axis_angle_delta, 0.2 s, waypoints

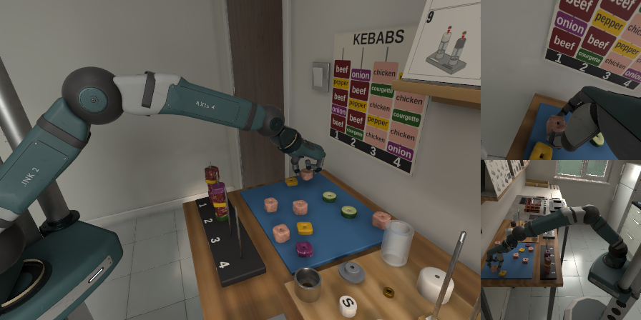R 518 569 46, -14 30 -94, 91 42 0, 17, tips 15 23 124, 15 67 125, 7 43 68. Base. Camera 654 -104 406, -42 81 -41, 90 43 -9

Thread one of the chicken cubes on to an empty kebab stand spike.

position: -1.5 -4.0 2.9; rotation: -0.01 0.00 -1.00 1.5; gripper: 0.2; thumb: 0.0 0.8 -0.2; index: 0.1 -0.7 -0.2; middle: 0.0 0.0 -0.2
base: 0.0 0.0 0.0
